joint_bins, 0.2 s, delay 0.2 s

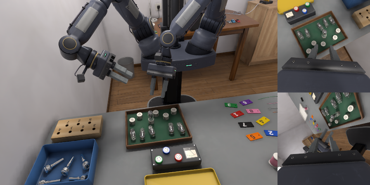R joints 4 40 -32 70 50 93 164, 538 -261 209, 5 81 -59, -37 -53 -76, 38. L joints -34 54 10 92 108 -30 70, 516 -148 102, 51 -25 -82, -44 -90 0, 39. Torso joints 469. Camera 1060 -162 537, -79 -9 -61, -3 99 -11

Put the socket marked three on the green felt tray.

128 128 128 128 128 128 128 87 128 128 128 128 128 128 128 91 128
